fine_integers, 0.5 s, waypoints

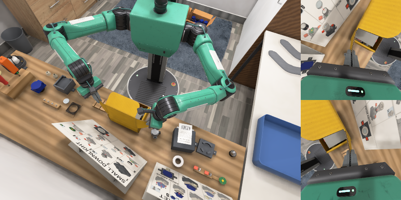R 632 -183 189, 16 27 -95, 87 -49 1, 2. L 683 107 193, 5 -32 -95, -99 -15 0, 2. Base. Camera 965 154 964, -47 -8 -88, -26 97 5
63240,-18280,18886,-25464,-15011,-4171,202,68303,10662,19278,21970,-18994,3730,202,0,0,0

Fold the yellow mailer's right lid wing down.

61483,-16635,18913,-28294,-10168,-4632,0,65945,9756,19063,25481,-14768,4149,3,4,-4,1
